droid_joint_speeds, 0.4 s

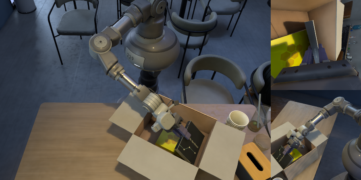R joints 5 100 65 98 93 -13 -110, 331 492 843, -20 80 -57, -14 56 82, 22. Torso joints 202. Camera 861 653 1723, -49 -44 -75, -69 72 3

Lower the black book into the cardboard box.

[0.00, 0.00, 0.00, 0.00, 0.00, 0.00, 0.00, 1.00, 0.000]
